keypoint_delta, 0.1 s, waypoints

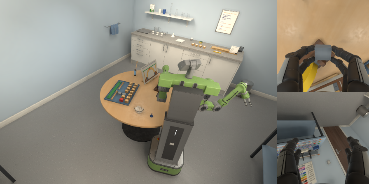R 1239 989 1237, 70 71 9, 23 -34 91, 126, tips 18 -74 147, 18 74 147, -18 74 147, -18 -74 147. L 405 1168 1722, 0 100 0, -96 0 -28, 41, tips 18 29 146, 18 -28 146, -18 -28 147, -18 29 147. Base. Camera 1332, 3 61 79, 100 -6 0

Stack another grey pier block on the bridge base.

R499500499503499502499500503t500500500i500500500m500500500r500500500 L498506521514501510486501490t500495499i500506499m500505499r500494499 B500500500
